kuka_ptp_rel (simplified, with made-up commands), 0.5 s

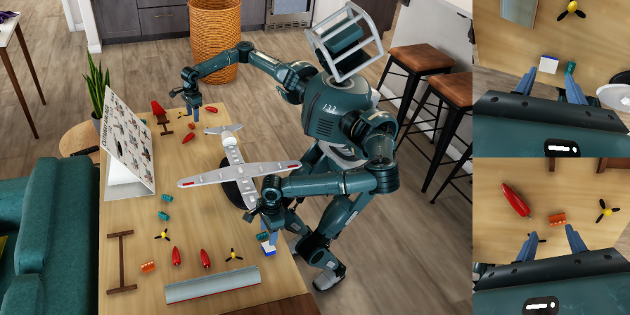R joints 116 80 -120 93 -86 85 7, 416 -492 72, 0 0 -100, 7 -100 0, 54. L joints 114 45 -124 92 -73 74 -149, 499 265 80, -1 0 -100, -15 -99 1, 56. Torso joints 287. Base. Camera 995 914 1069, -39 -67 -64, -87 50 1

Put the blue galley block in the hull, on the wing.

R: PTP_REL {A1 -2.19, A2 -0.87, A3 -1.05, A4 -3.27, A5 0.67, A6 -2.79, A7 -2.63}
L: PTP_REL {A1 -4.65, A2 1.13, A3 2.52, A4 -0.15, A5 -3.52, A6 -0.83, A7 0.48}
